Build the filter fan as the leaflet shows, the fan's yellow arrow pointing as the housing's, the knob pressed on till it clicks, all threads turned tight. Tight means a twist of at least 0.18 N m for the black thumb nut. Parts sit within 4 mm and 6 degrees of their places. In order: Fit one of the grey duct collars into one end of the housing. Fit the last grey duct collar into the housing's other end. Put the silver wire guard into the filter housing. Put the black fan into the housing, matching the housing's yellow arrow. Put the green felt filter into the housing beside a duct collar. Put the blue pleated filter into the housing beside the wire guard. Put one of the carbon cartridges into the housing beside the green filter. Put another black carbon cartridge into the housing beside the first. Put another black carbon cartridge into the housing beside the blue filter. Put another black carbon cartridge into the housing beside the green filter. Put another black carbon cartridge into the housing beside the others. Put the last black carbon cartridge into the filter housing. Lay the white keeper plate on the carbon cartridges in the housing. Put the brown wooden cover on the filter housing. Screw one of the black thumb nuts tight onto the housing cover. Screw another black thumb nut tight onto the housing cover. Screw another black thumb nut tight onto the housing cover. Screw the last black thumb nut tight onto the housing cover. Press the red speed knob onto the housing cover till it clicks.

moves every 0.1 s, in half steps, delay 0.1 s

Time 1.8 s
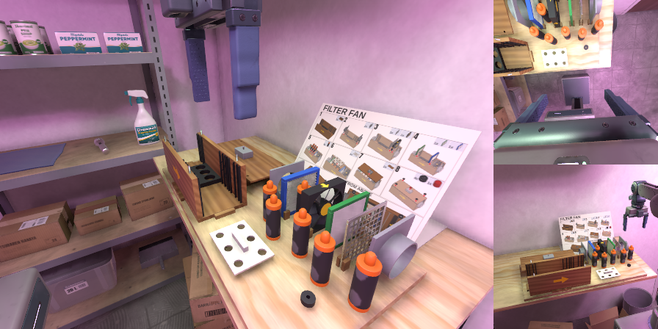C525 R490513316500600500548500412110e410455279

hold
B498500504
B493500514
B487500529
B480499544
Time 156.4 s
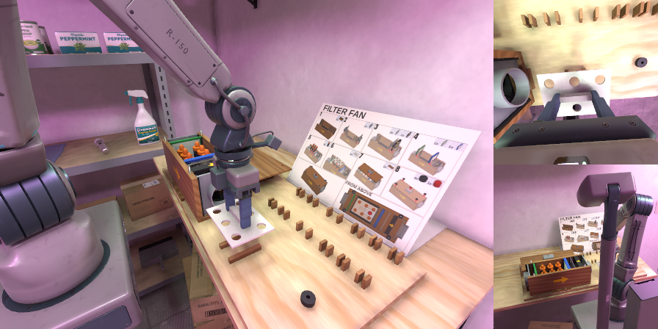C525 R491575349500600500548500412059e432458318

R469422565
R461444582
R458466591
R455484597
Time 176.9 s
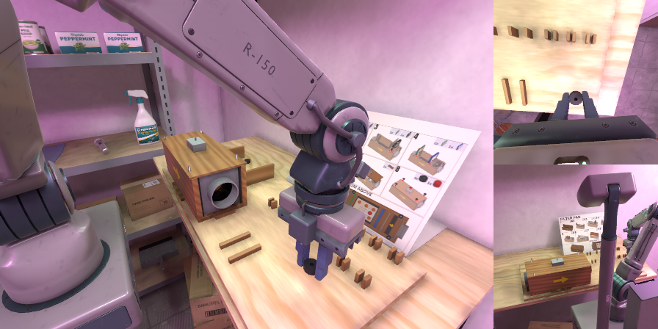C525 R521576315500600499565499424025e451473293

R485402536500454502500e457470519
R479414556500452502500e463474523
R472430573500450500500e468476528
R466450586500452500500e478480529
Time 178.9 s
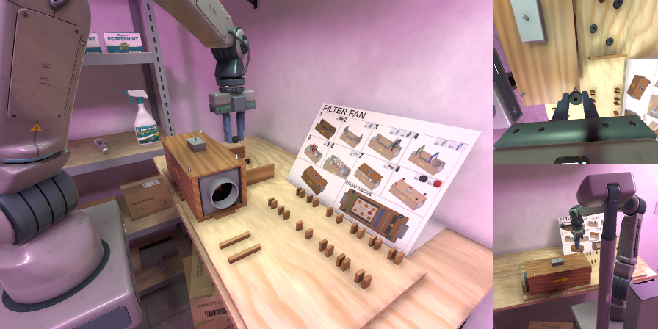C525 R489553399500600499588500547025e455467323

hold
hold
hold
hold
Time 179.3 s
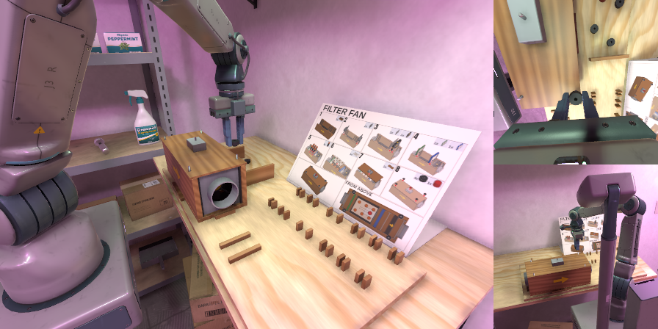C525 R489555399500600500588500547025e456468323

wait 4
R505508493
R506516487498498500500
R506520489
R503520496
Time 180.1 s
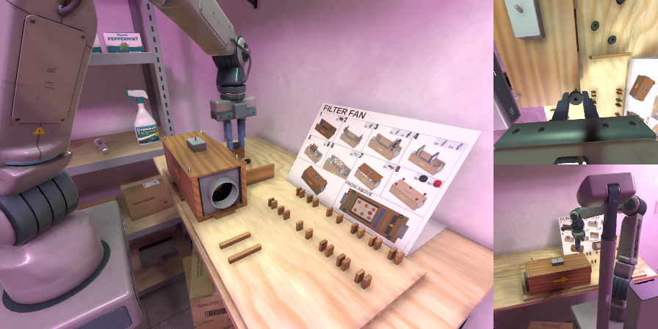C525 R490557397500600499588500548024e457469322

R500516500
R500512500
R500508500
R500508500
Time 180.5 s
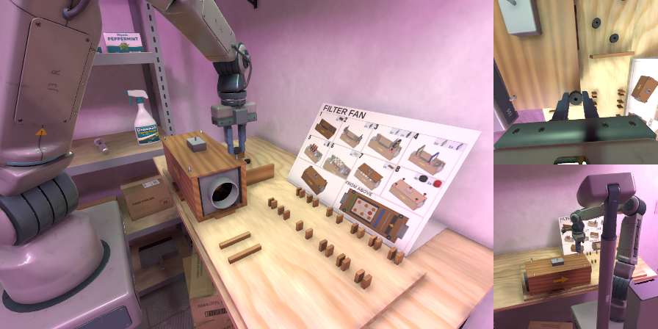C525 R490560397500600499588500548024e458469322

R500508500
R500506500
hold
hold
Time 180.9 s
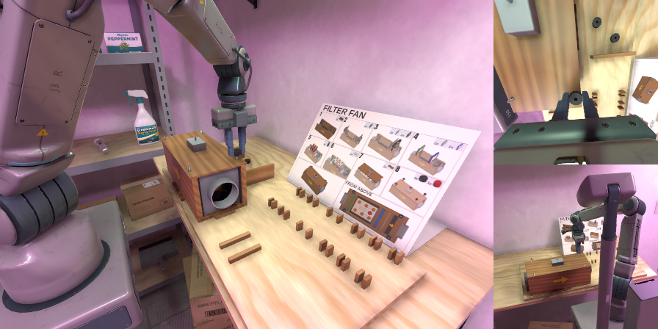C525 R490561397500600499588500548024e459470323

R500500498
hold
hold
hold
R500504500
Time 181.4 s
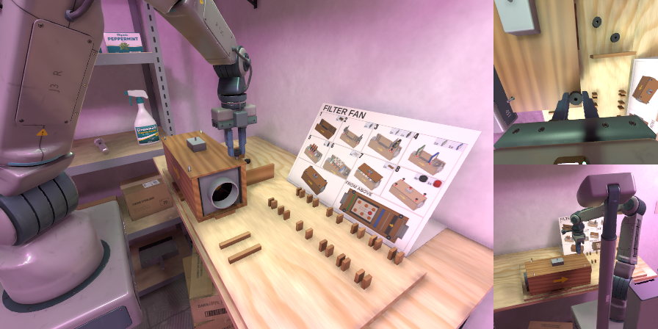C525 R490561397500600499588500548024e459470323

R500508500
R500510500
R500506500500508500500
R500502500500544500500
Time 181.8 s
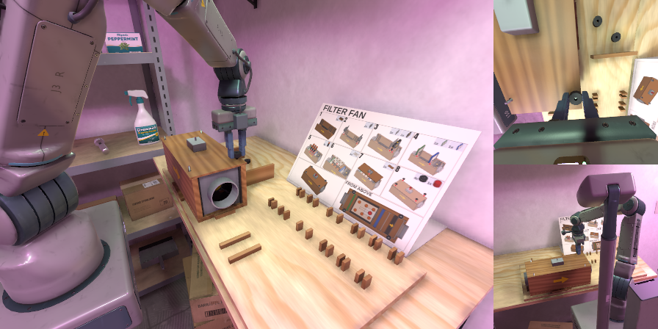C525 R490563397500600499588500547024e459470323

R500502500500584500500
R502502500500604500500e466478526
R502502500500608500500
R502502500500608498500
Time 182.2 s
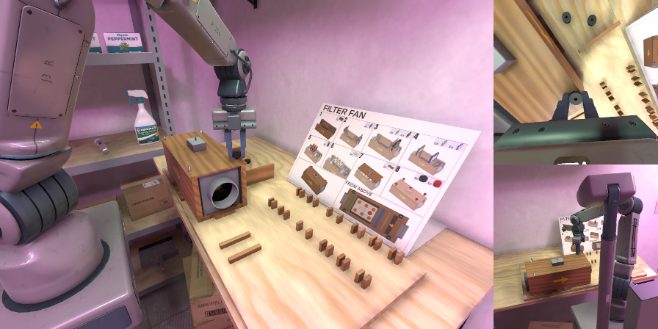C525 R490563397500600499599500489024e454467327

R502502500500608498500
R502502498500606498500e477488521
R502502498500606500500
R502502498500608500500
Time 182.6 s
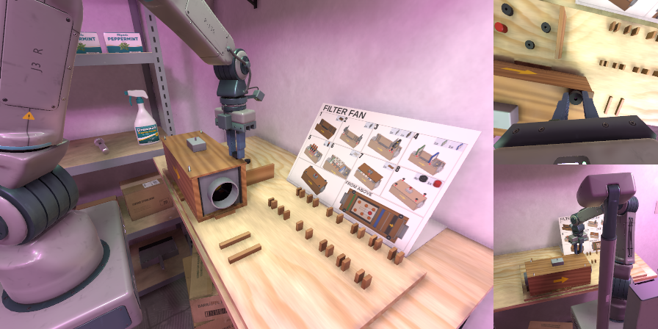C525 R490563397500600499563500422024e448463333

R502502498498608498500
R502502498498608498500
R503502496500608500500
R503502496500608500500e489498511
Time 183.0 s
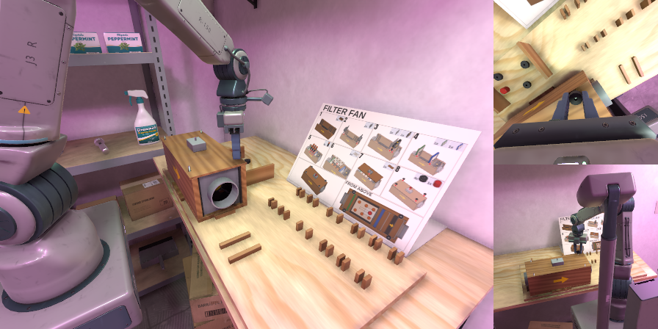C525 R490563397500600499489499401024e443461337

R503502496500608500500
R503502496500608500500
R503502496498608498500
R501502496498608498500
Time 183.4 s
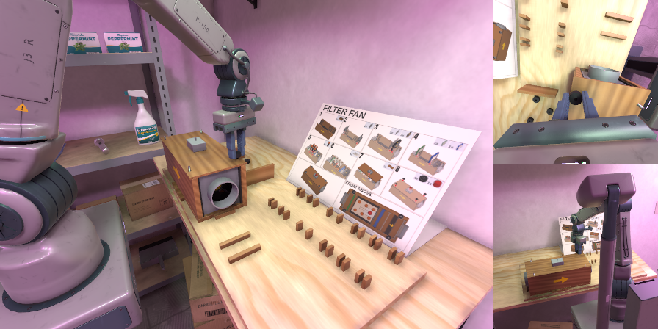C525 R490563397500600500422500438024e440461340

R501502496498608500500
R501502496500608500500
R501502496498600498500e495498505
R501502496498564500500
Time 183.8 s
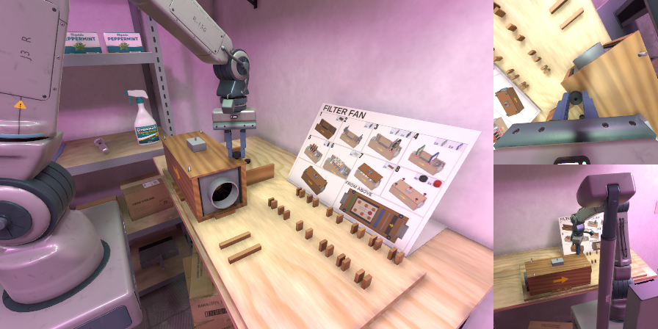C525 R490563397500600500401500511024e437460343

hold
hold
hold
R501502496500500500511
hold
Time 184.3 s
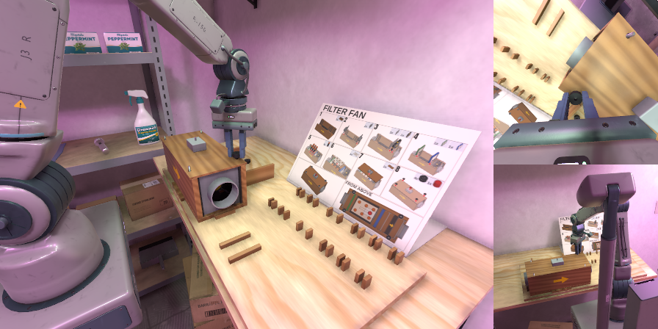C525 R490563397500600499405500530024e437460343

hold
hold
R500500500498474500500
R500500500498430500500
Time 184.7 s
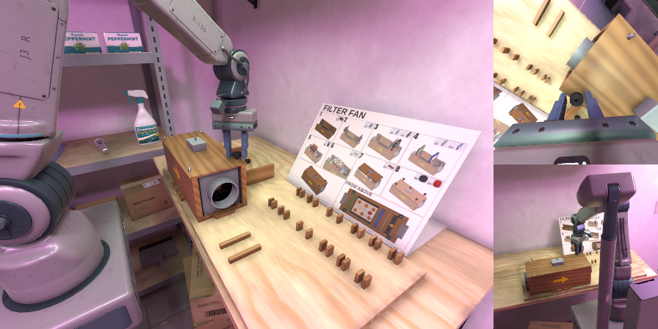C525 R490563397500600500405500530035e437460343

R500498500500398500500
R500498502500388500500
R500498500500386502500
R500500502500386502500
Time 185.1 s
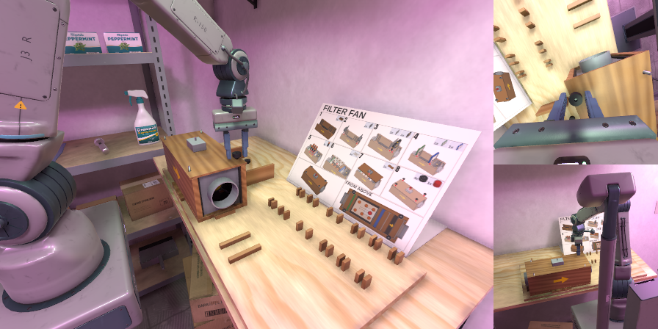C525 R490563397501600499405500468035e438460341

R502500502500386502500e516504482
R500498500500386500500
R500498500500386500500
R500500500500388500500
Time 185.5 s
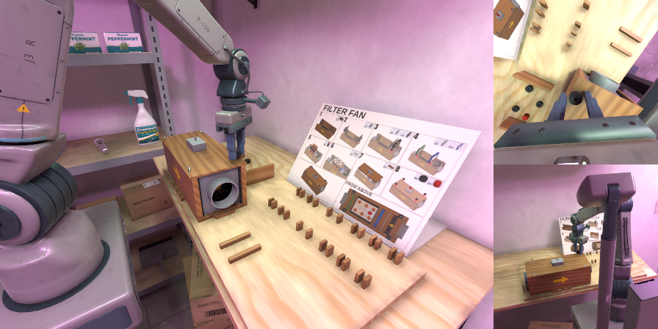C525 R490563397500600499460499408035e441461339

R500500500500388502500e523508479
R500500500500386502500
R500500498500386500500
R500500500500386500500
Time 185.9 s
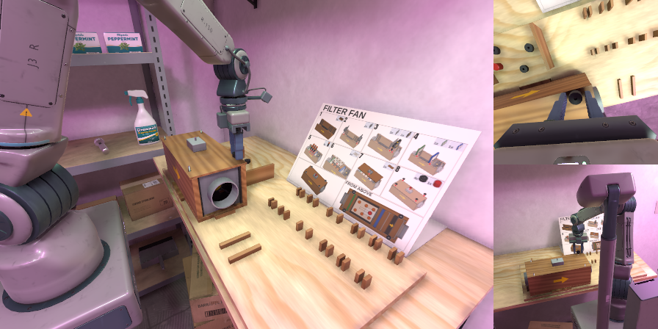C525 R490563397500600499541499409035e445462335

R500500500500386500500e532514474
R500500500500388500500
R500500500500388502500
R498500500500386502500e538522471
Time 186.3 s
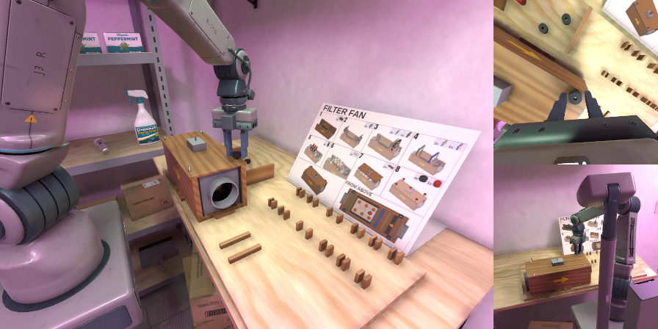C525 R490563397500600499595499469035e451464329

R500500500500386500500
R500500498500386500500e543530467
R500500500500388500500
R502500502500388500500
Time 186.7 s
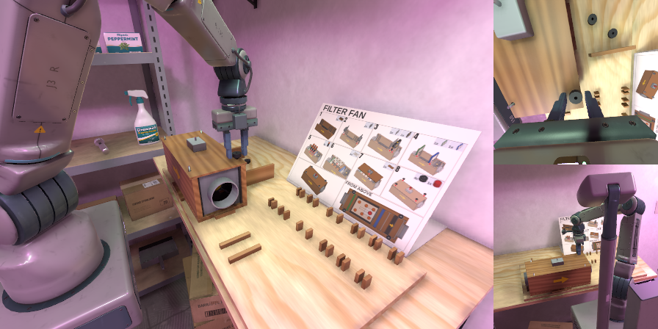C525 R490563397500600499587501549035e459470323

R500500500500386500500e549542468
R498500500500386500500
R500500498500388500500
R500500500500388500500
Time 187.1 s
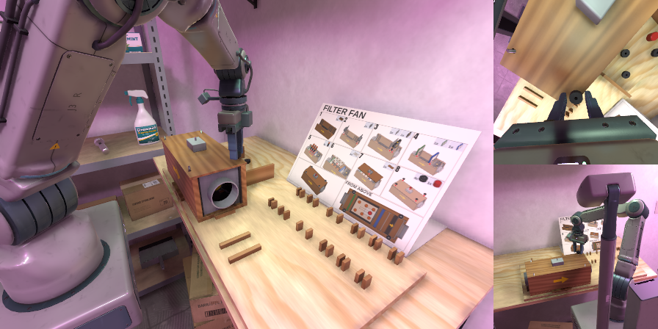C525 R490563397500600499523501597035e469478316

R500500500500386500500e547554478
R500500500500386500500
R500500500500412500500
R500500500500456500500
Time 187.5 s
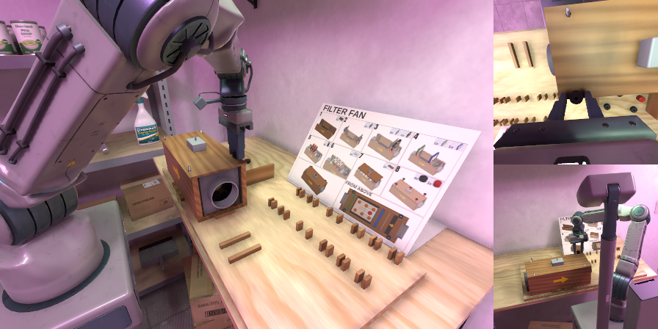C525 R490563397500600499443501582035e478489312

hold
R500500500
hold
R500500500500500500465
